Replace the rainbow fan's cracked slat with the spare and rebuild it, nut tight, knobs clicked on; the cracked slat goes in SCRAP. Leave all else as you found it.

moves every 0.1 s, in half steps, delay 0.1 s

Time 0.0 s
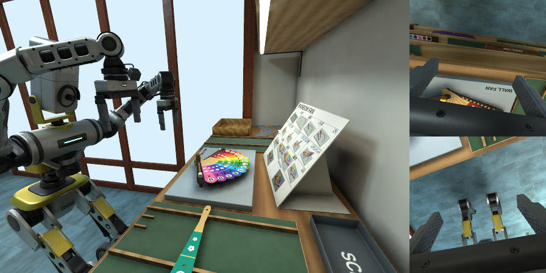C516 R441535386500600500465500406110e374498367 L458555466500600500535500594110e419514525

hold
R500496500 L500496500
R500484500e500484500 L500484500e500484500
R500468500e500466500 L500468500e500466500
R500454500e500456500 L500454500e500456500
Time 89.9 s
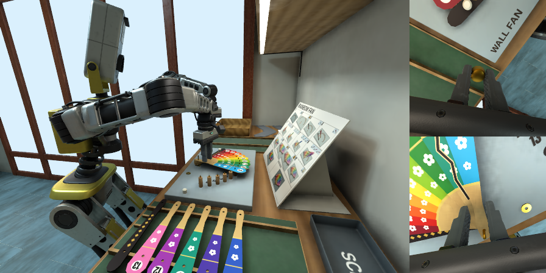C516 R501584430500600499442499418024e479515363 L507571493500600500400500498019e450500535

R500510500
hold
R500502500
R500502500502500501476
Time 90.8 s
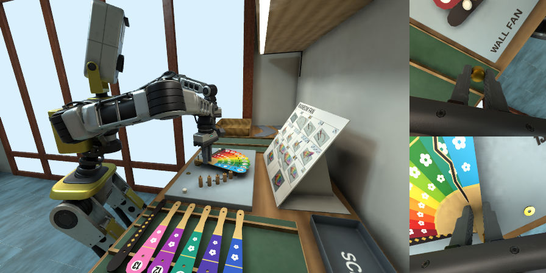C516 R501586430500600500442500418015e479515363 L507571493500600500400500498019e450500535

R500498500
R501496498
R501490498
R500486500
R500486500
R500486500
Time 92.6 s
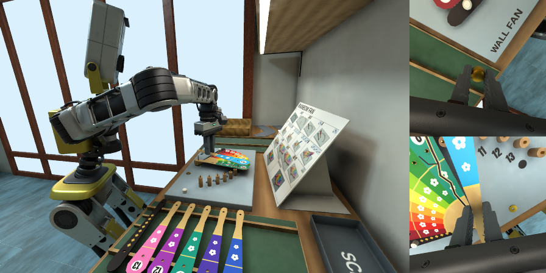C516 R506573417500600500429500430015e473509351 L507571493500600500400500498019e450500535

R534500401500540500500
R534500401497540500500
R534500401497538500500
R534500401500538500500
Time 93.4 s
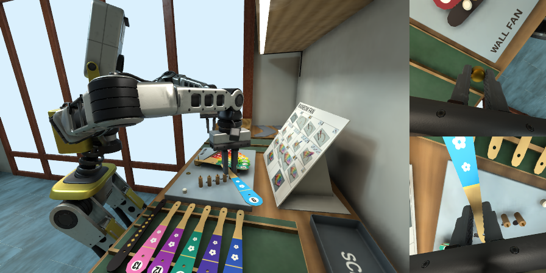C516 R521573374500600500402500481015e462513331 L507571493500600500400500498019e450500535

R534500401500538500500
R533502402498540499500
R530512412498540499500
R525526424500536500500
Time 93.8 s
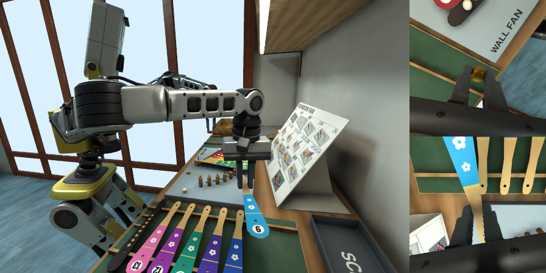C516 R528573353500600500401500511015e460516328 L507571493500600500400500498019e450500535

R521552442500524500500
R514574459498512499500
R507574480
R504556493
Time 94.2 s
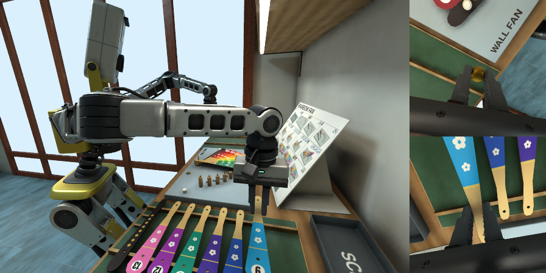C516 R532585342500600500403500526015e462522328 L507571493500600500400500498019e450500535

R503536500
R502522501
R499510502
hold
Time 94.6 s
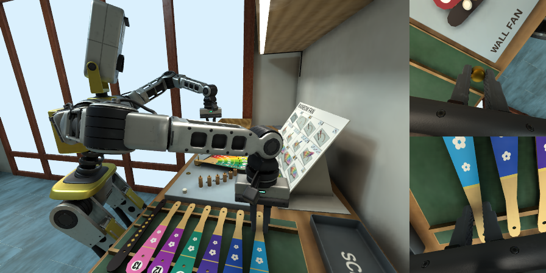C516 R532592342500600500403500526015e462524329 L507571493500600500400500498019e450500535

hold
hold
R500500500500500500510
R500500500500500500509
hold
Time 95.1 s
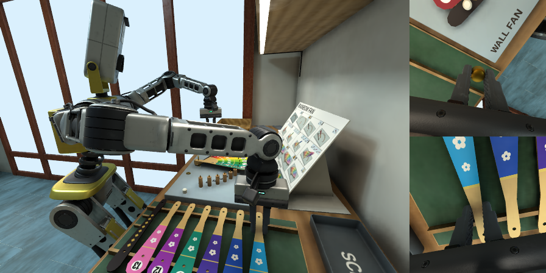C516 R532593342500600500403500526025e462524329 L507571493500600500400500498019e450500535

hold
R500488500
R500468500e499480502
R499444507
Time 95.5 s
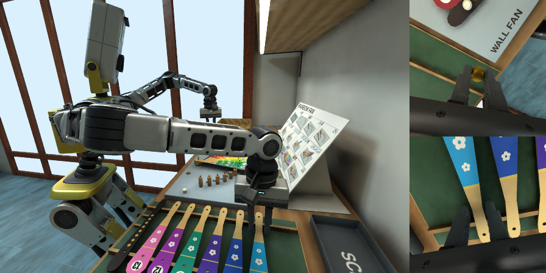C516 R532591342500600500403500526024e462522329 L507571493500600500400500498019e450500535

R493426520500496500500
R487432537500488500500
R483454551499476502500
R478478566500466503500
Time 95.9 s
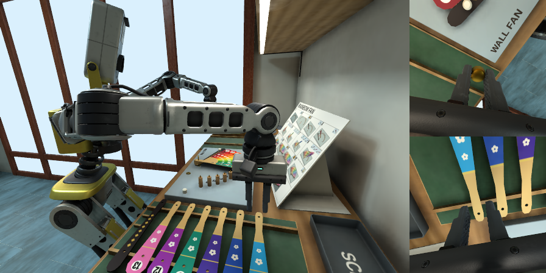C516 R530577347501600500402501520024e460517328 L507571493500600500400500498019e450500535

R477490577502462501500
R474498583500462500500
R473500585500462500500
R473500585500462500500e513486519
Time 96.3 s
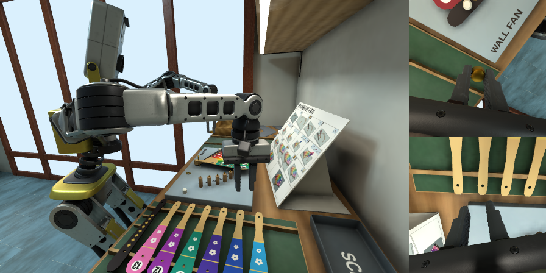C516 R525575364500600499400500492024e462515330 L507571493500600500400500498019e450500535

R473500585502462501500
R472500586502462501500
R470502585502462501500
R473500585500462500500
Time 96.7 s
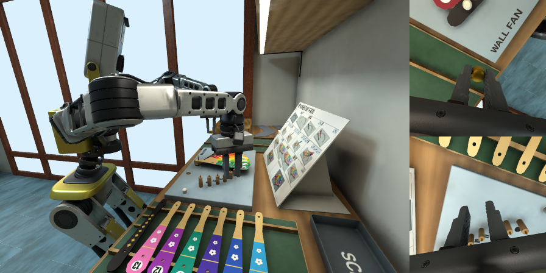C516 R519575382500600500407500464024e466513335 L507571493500600500400500498019e450500535

R473500585500464500500
R473500585500464500500
R473500585502462501500e525490545
R473500585502462501500
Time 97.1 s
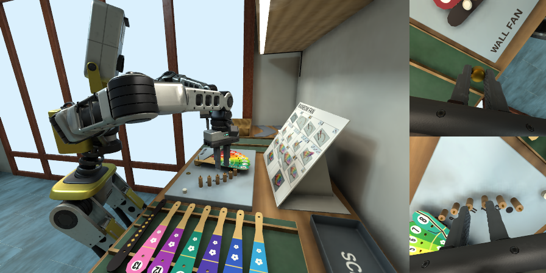C516 R513575400500600499420500440024e471512344 L507571493500600500400500498019e450500535

R473500585500462500500
R473502585500462500500
R473500585500464500500
R474500577500466500500
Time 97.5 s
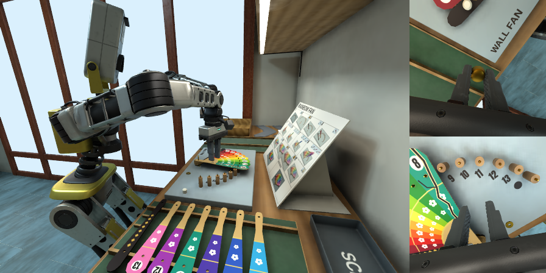C516 R507575418500600499440499420024e476511356 L507571493500600500400500498019e450500535

R477504567502468501500
R484512550503476500500
R491522529501488498500
R497522513500496500500
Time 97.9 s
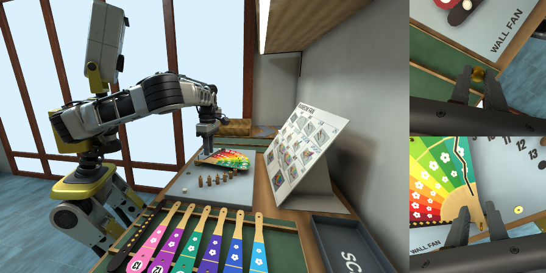C516 R503577431500600500457500410024e479512364 L507571493500600500400500498019e450500535

hold
R500502500
hold
hold
R500510500e498498499
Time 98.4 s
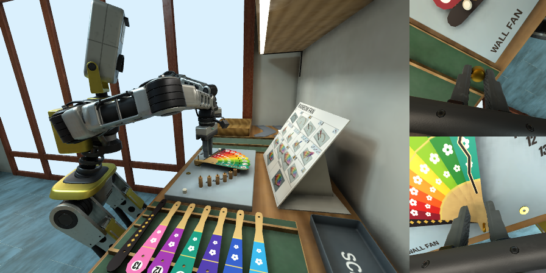C516 R502579432500600500458500409024e479513365 L507571493500600500400500498019e450500535

R498522499e500502500
R498526499
R498524499
R500520500
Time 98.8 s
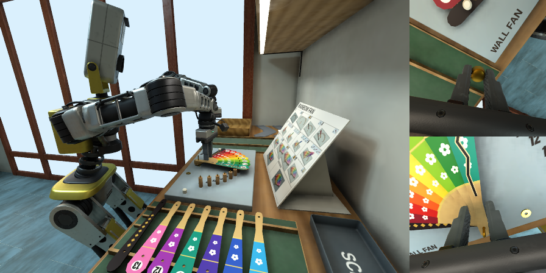C516 R502584432500600500458500409024e480515365 L507571493500600500400500498019e450500535

R500516500
R500510500
R500504500
R500502500
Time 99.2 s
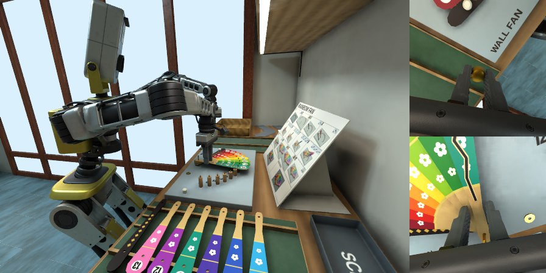C516 R502586432500600500458500409024e480516365 L507571493500600500400500498019e450500535

R500502500500500500476
hold
hold
hold
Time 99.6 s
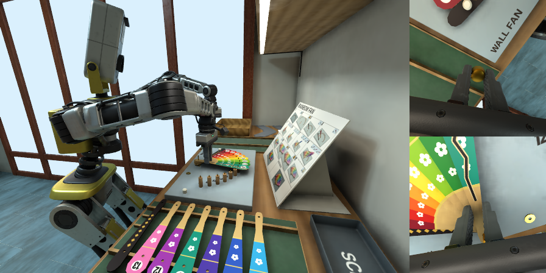C516 R502586432500600500458500409015e480516365 L507571493500600500400500498019e450500535

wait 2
R501498498
R501496498
R500490500
R500486500
R500484500
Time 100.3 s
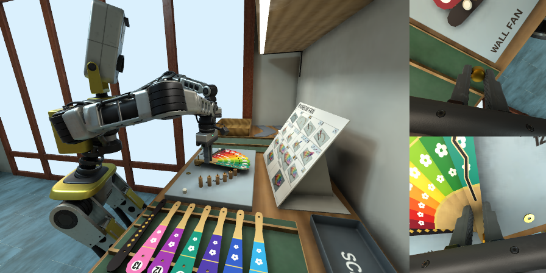C516 R502585432500600500458500409015e480515365 L507571493500600500400500498019e450500535

R500486500
R500486500
R500486500
R500484500
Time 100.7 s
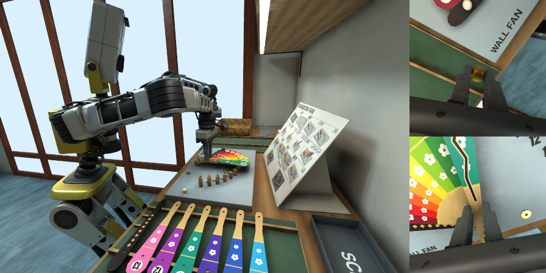C516 R502582432500600500458500409015e479514365 L507571493500600500400500498019e450500535

R500484500
R500478500
R501472498
R503470490501504498500
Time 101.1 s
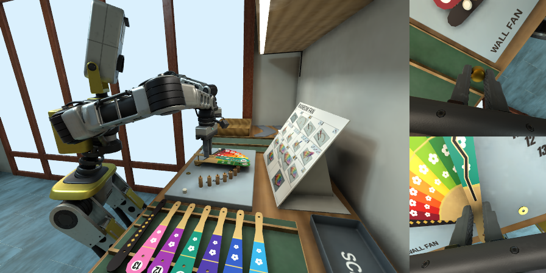C516 R502578432500600500458500409015e479512364 L507571493500600500400500498019e450500535

R504472477501510498500
R509480452503520497500
R514492428502530494500
R517498412502536494500e470494424
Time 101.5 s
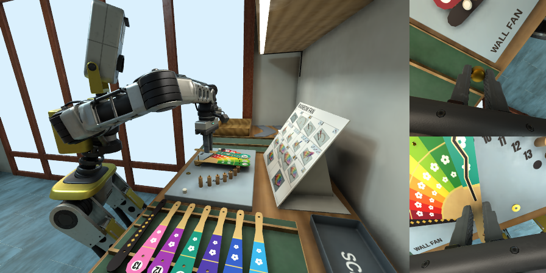C516 R504573424502600501448502415015e475510355 L507571493500600500400500498019e450500535

R518498408502538494500e464494425
R518498408504538493500
R518498408504538493500
R518498408504538493500
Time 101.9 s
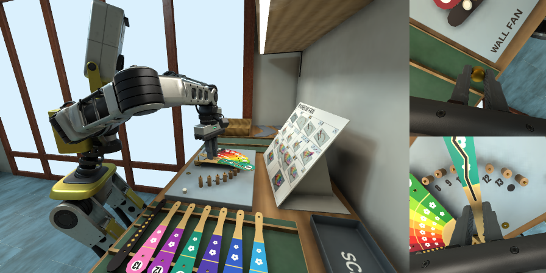C516 R508572405508600503427508432015e467510339 L507571493500600500400500498019e450500535

R518498408502538494500
R518498408502540494500
R519500406501540493500e453508450
R519500406502538491500e452508454
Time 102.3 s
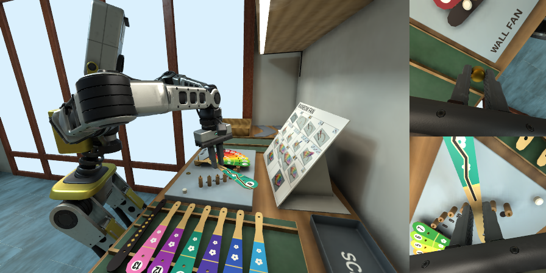C516 R512572385513599502411513457015e458513327 L507571493500600500400500498019e450500535

R518498408504538493500
R518498408504538493500
R521498407504538493500
R524500413502538494500
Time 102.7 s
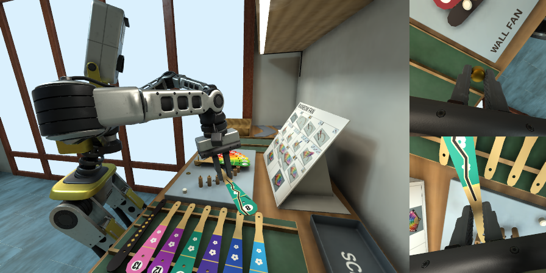C516 R516572365519598500403519483015e448516319 L507571493500600500400500498019e450500535

R530502418501538493500
R541506424502538491500
R551508430502534488500
R571512434499522483500e512500508
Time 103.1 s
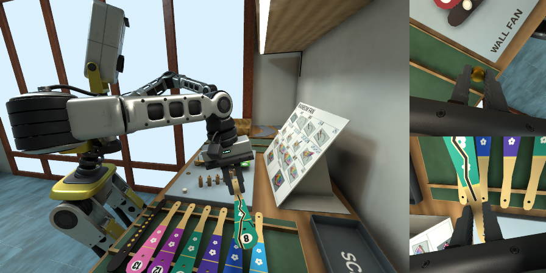C516 R523572348524597497404524511015e446519317 L507571493500600500400500498019e450500535

R591514438495510478500e525498516
R605516450495506475500
R610522462495504475500
R614522471492504475500
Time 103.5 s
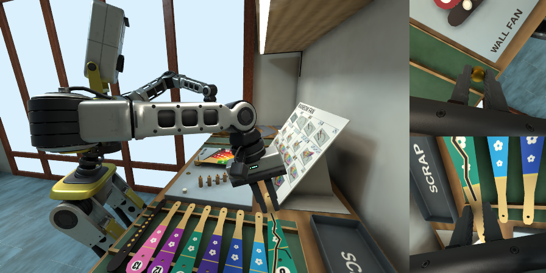C516 R543576336538592492410539519015e454520322 L507571493500600500400500498019e450500535

R614522473494504476500
R607518475495504478500
R595518478496504481500
R571512487496502483500
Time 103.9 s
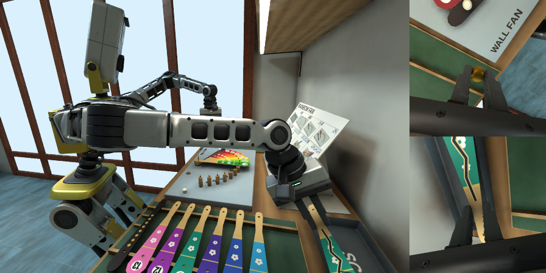C516 R565580330551585487418553521015e467526334 L507571493500600500400500498019e450500535

R548508493496500489500
R524502497498500493500
hold
hold
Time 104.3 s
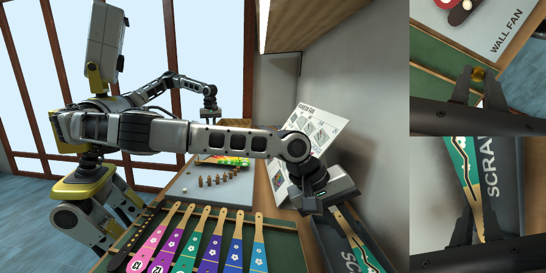C516 R574582328557581485422559520015e471529340 L507571493500600500400500498019e450500535

R503516500
R506532500
R506540500
R503536500
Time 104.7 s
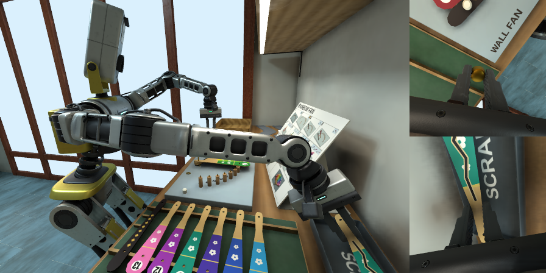C516 R575586328557581485422559520015e472532341 L507571493500600500400500498019e450500535

R502528501
R502520501
R501510498
R500504500
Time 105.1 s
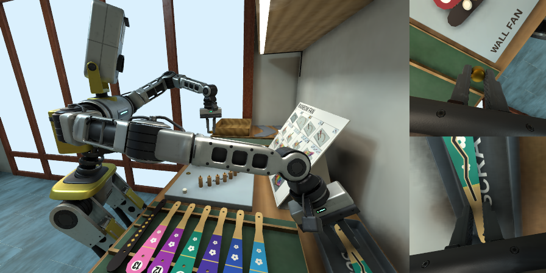C516 R575592328557581485422559520015e473535343 L507571493500600500400500498019e450500535

hold
hold
R500500500500500500510
R500500500500500500506
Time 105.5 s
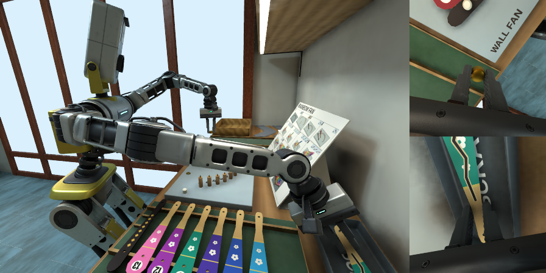C516 R575592328557581485422559520017e473535343 L507571493500600500400500498019e450500535

R498496499
R493478502
R483458504
R460442510502500504500
